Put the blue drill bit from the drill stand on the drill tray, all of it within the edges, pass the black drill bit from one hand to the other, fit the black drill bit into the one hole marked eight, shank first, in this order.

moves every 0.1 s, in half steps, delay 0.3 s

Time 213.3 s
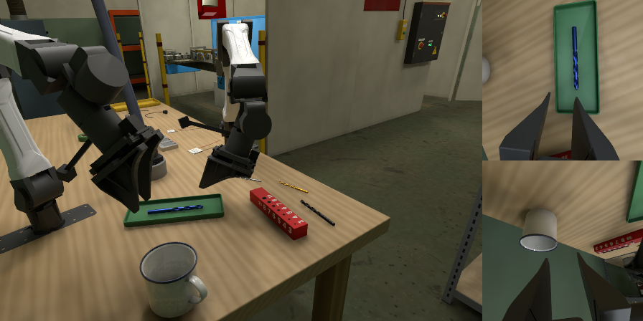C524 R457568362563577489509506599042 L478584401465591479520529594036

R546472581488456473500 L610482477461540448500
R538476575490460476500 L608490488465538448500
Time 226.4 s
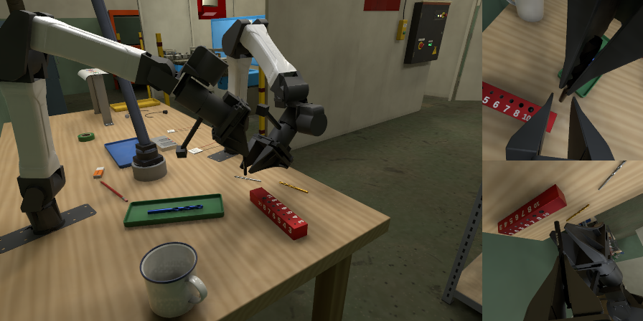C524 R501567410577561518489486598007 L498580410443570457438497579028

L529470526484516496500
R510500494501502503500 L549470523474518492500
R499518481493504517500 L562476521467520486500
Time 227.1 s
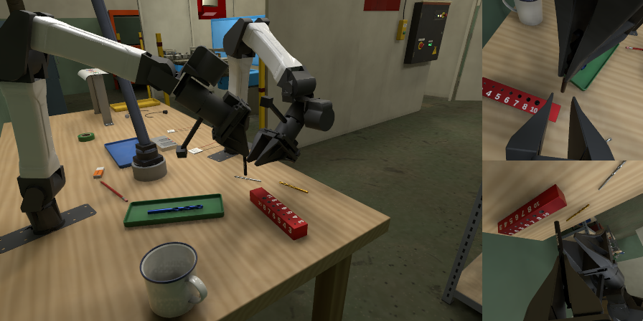C524 R501568410576563517489486598007 L505577414444569455443508582028

R557536447483510534500 L565508507446530465500
R561536449484508528500 L569510507446530462500
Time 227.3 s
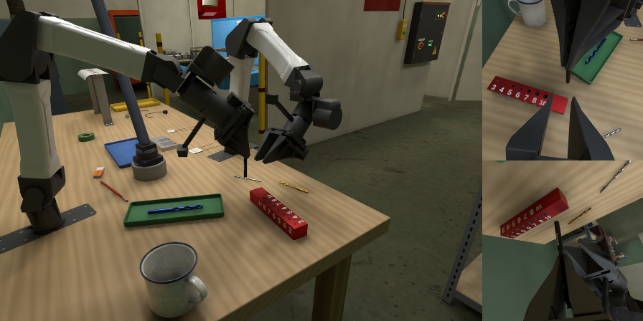C524 R502569408572568515492487599007 L509577415446569452447517583028

R550538457487508523500 L572512506446530458500
R536540465 L571514508448528457500
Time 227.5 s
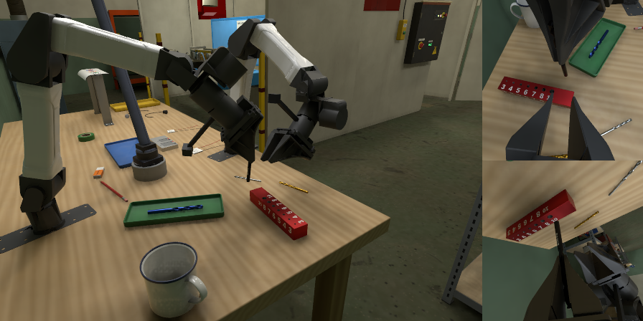C524 R506571406567574511495490599007 L513578416447568449453527584028

R520540472 L569512507452526459500
R507536479 L566512505458522465500
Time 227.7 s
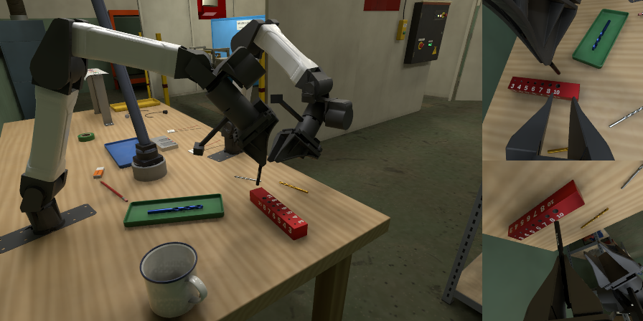C524 R513573403564577508497492600007 L518579417450567445460539583028

R499528481 L555510504466518471500
R500520484 L545506502473512478500
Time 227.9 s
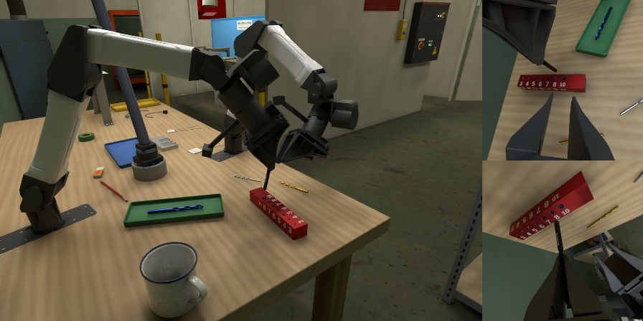C524 R516575401561579506499494600007 L522580419453565441469550581028

R501516487 L531502499
hold
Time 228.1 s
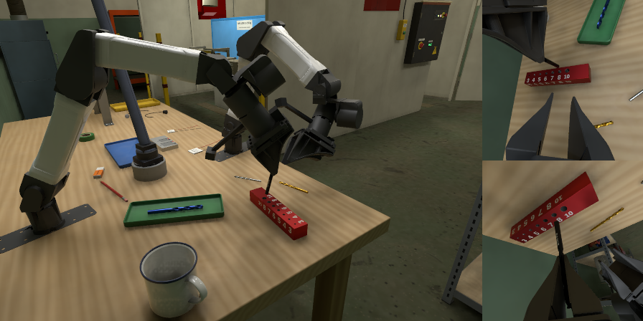C524 R516577401559580505499494600007 L526581419455564438476558578028

L516498493
hold
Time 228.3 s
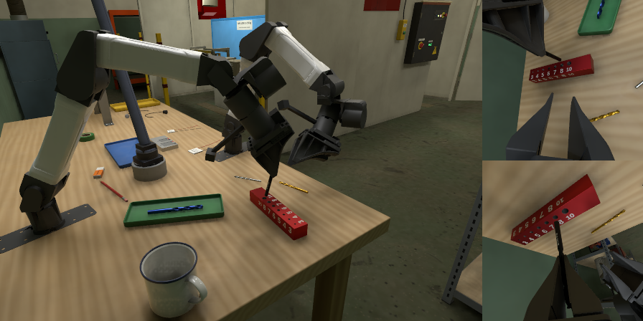C524 R516577401559580505499494600007 L529582420457564436481563576028

L513498493
R502508488496502500500
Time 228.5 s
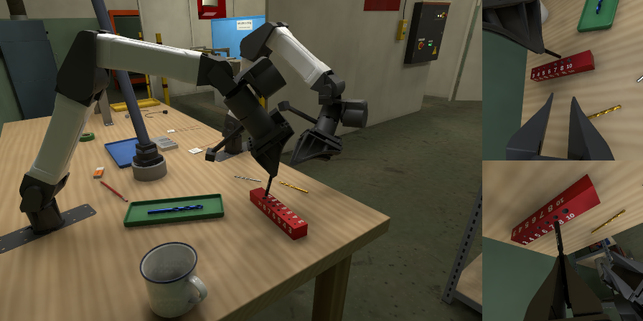C524 R516577401559580505499494600007 L529582420457564436483564575028

R506492490499502493500
R508490491500502491500
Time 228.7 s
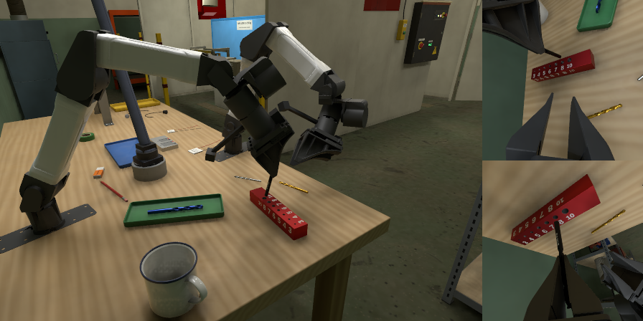C524 R516577401559580505499494600007 L530582420457563435484565574028

R505496491
R503498490
R501496489
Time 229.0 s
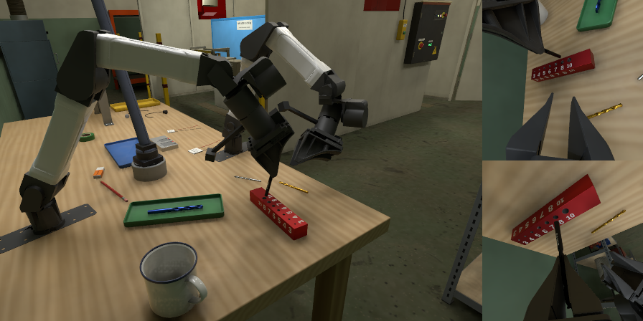C524 R516577401559580505499494600007 L530582421457563435484565574028

R504500489
R506510490499502493500
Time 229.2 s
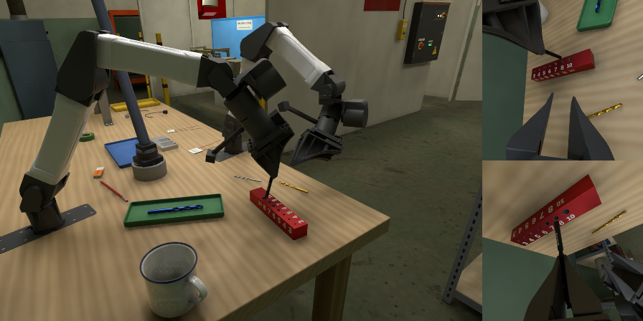C524 R516579401559580505499494600007 L530582421457563435484565574028

R503522490499502497500
R496540491500502504500
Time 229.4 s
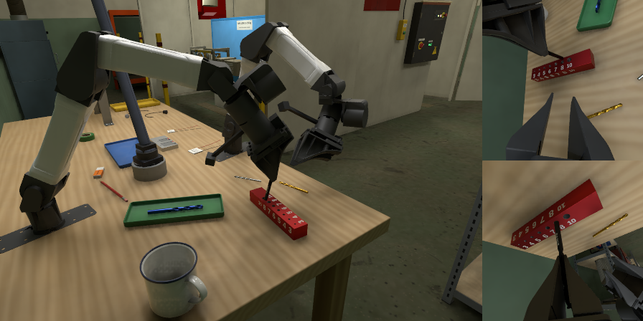C524 R515581400559581505500494600007 L530582421457563435484565574028

R492546491500502509500
R492538491500502512500
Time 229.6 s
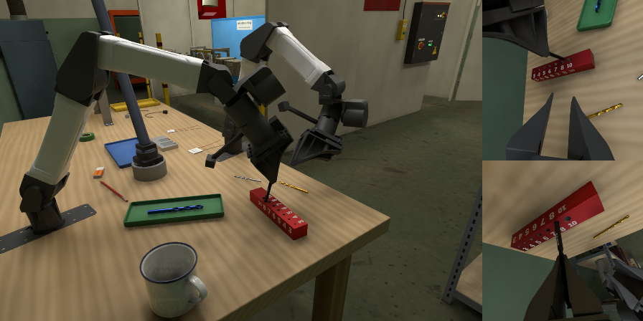C524 R516581400560580505500494600007 L530582421457563435484565574028

R496532491
R503530490
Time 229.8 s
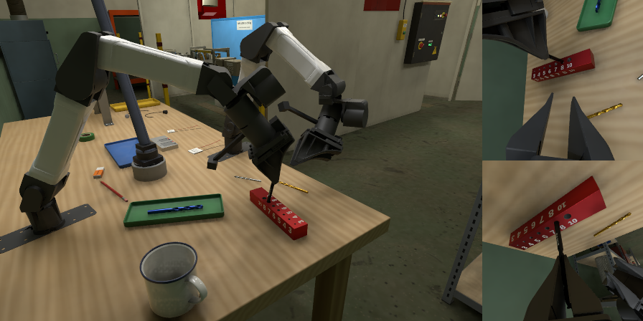C524 R517582400562579505499494600007 L530582421457563435484565574028

R506530490
hold
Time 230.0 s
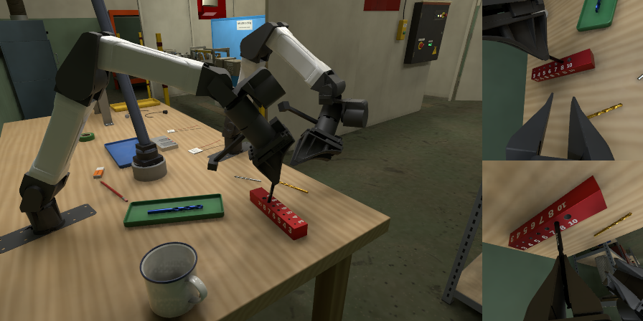C524 R517582400561579505499494600007 L530582421457563435484565574028

hold
hold
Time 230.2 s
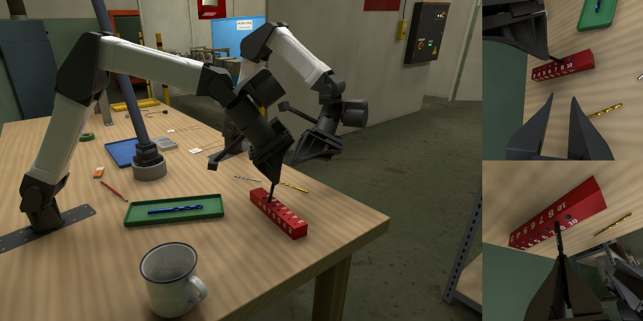C524 R517582400561579505500494600007 L530582421457563435484565574028

R512504495500502491500
R519484499500500475500
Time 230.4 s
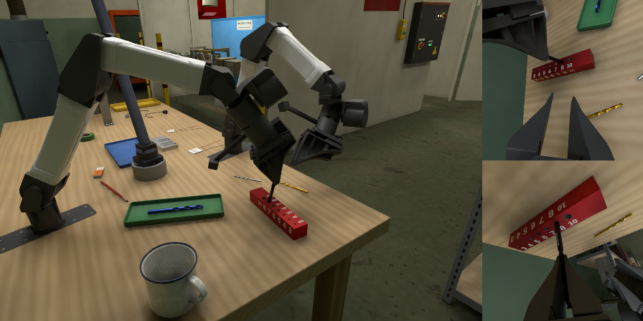C524 R517582400560580505500494600007 L530582421457563435484565574028

R516480500501500470500
R514480499501500466500
R514482499502500469500
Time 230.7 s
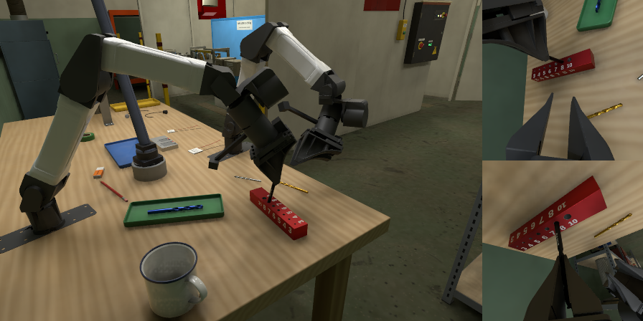C524 R517582400560580505500494600007 L530582421457563435484565574028

R514482499501500470500
R514482499501500470500
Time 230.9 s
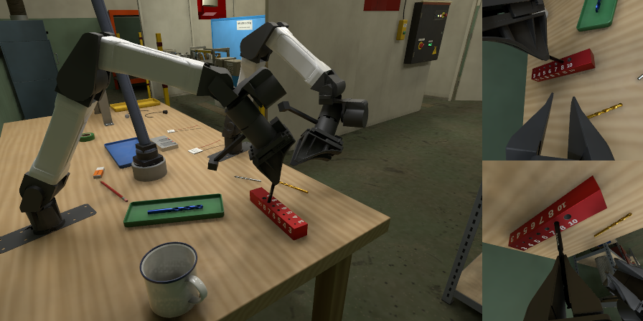C524 R517582400563577505499494600007 L530582421457563435484565574028

R513482498501500470500
R513482498501500470500
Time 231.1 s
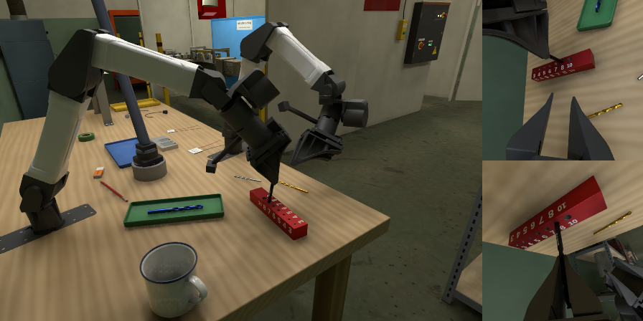C524 R516582400567574505499494600007 L530582421457563435484565574028

R510482499501500470500
R503486499
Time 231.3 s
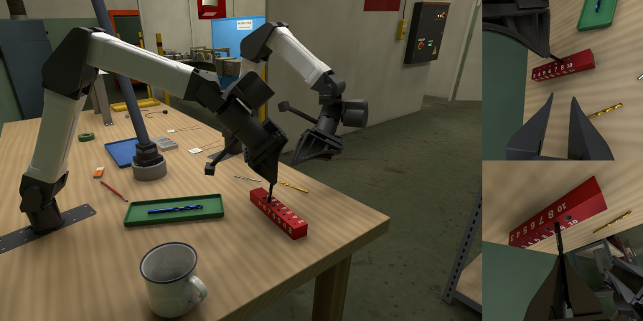C524 R516582400569572505499493600007 L530582421457563435484565574028

R496494500
R494512499500500488500
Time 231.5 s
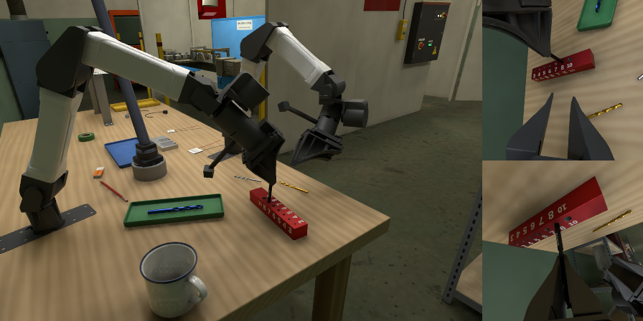C524 R515582400572569506499493600007 L530582421457563435484565574028

R495528497499500497500
R495532497499500502500
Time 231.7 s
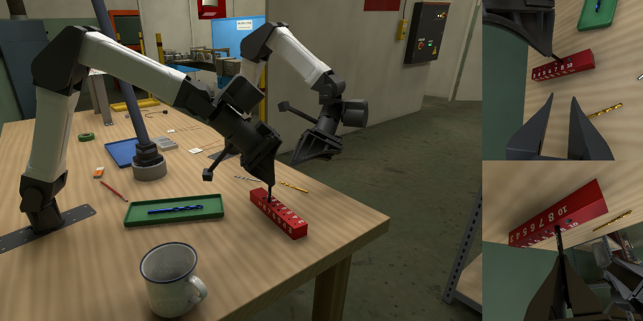C524 R515583400575566506499493600007 L530582421457563435484565574028

R495534497500500504500
R495540497499500506500
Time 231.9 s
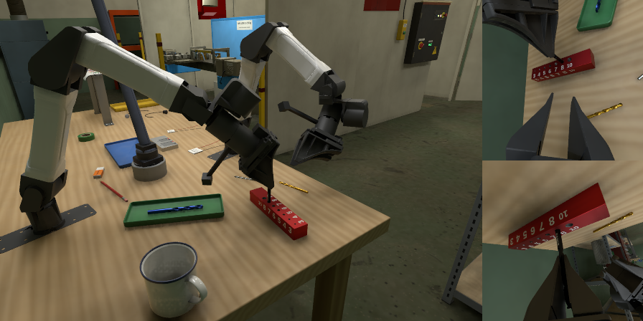C524 R514585401576565506498493600007 L530582421457563435484565574028

R493546496500500509500
R492548498
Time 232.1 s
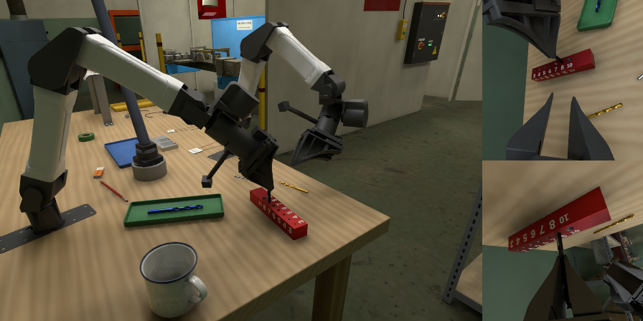C524 R514586400576565506498493600007 L530582421457563435484565574028

R492548498
R490544497500500509500
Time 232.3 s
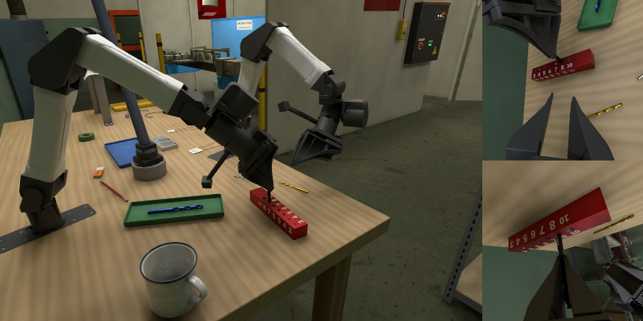C524 R514586400576565506498493600007 L530582421457563435484565574028

hold
hold
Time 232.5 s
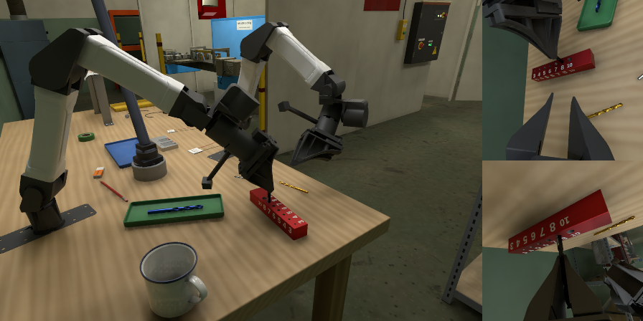C524 R514587400576565506498493600007 L530582421457563435484565574028

R490544497500500509538
hold
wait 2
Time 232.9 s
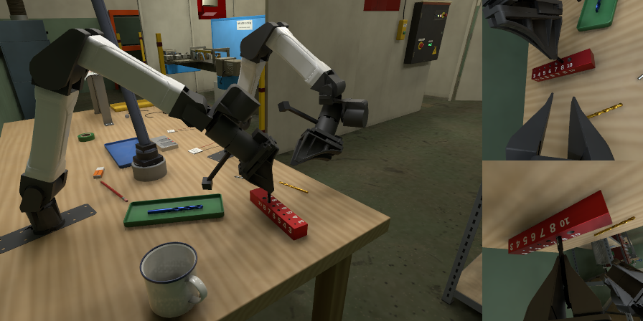C524 R514587400576565506498493600007 L530582420457563435484565574028

hold
hold
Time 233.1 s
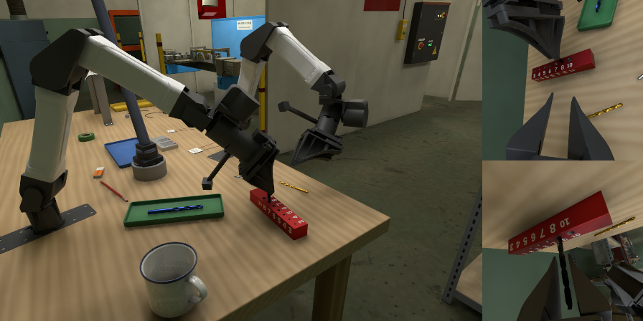C524 R514588400575566506498493600039 L530582420457563435484565574028

R489512499500500504500
R480486498500500500500
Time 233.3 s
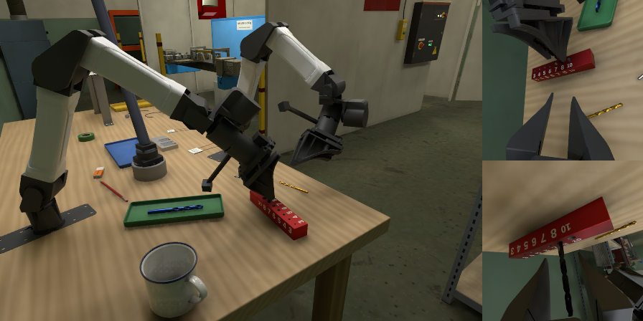C524 R514589400575566506498493600045 L530582420457563435484565574028

R463472497
R439466498499498502500
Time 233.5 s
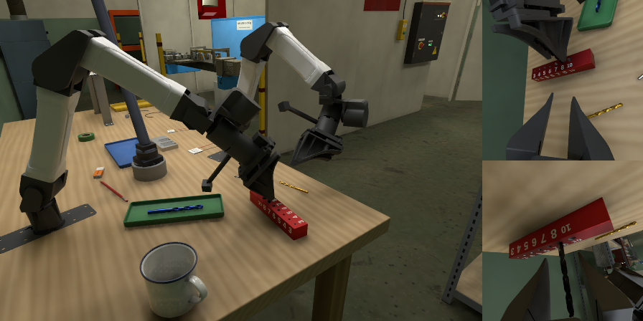C524 R514589400575566506498493600045 L530582420457563435484565574028

R420454496498498503500
R409444494500498504500
